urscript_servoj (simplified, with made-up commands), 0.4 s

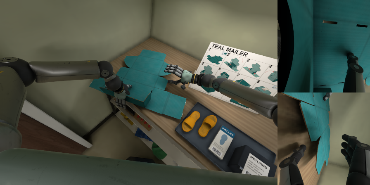R joints 61 44 -91 66 -4 40 56, 690 -139 909, 36 89 -28, 3 29 96, 100, tips 0 -60 145, 23 57 147, 0 58 147, -23 58 147. L joints 77 39 -100 105 -59 -26 -48, 541 132 837, 30 -13 -94, 90 -28 33, 126, tips 0 76 145, 23 -74 146, 0 -74 147, -23 -74 147. Torso joints 764. Base. Head 6 54. Camera 123 6 1481, 58 6 -81, 10 -99 0
right: servoj([1.0665, 0.7664, -1.5811, 1.1597, -0.0755, 0.7039, 0.9715])
right: rq_move(53)
right: set_thumb([0.000, -0.060, 0.145])
right: set_index([0.023, 0.057, 0.147])
right: set_middle([0.000, 0.058, 0.147])
right: set_ring([-0.023, 0.058, 0.147])
left: servoj([1.3454, 0.6828, -1.7476, 1.8314, -1.0217, -0.4620, -0.8438])
left: rq_move(0)
left: set_thumb([0.000, 0.076, 0.145])
left: set_index([0.023, -0.074, 0.146])
left: set_middle([0.000, -0.074, 0.147])
left: set_ring([-0.023, -0.074, 0.147])
set_torso([0.764])
set_base([0.000, 0.000, 0.0000])
set_head([0.1005, 0.9508])

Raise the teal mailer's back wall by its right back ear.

right: servoj([1.0899, 0.6163, -1.6062, 1.0519, -0.0562, 0.6594, 0.9947])
right: rq_move(52)
right: set_index([0.023, 0.058, 0.147])
left: servoj([1.3281, 0.6804, -1.7571, 1.8150, -0.9917, -0.4739, -0.8662])
left: set_thumb([0.000, 0.074, 0.145])
left: set_index([0.023, -0.075, 0.146])
left: set_middle([0.000, -0.074, 0.146])
set_torso([0.763])
set_base([0.000, 0.000, 0.0005])
set_head([0.0977, 0.9495])
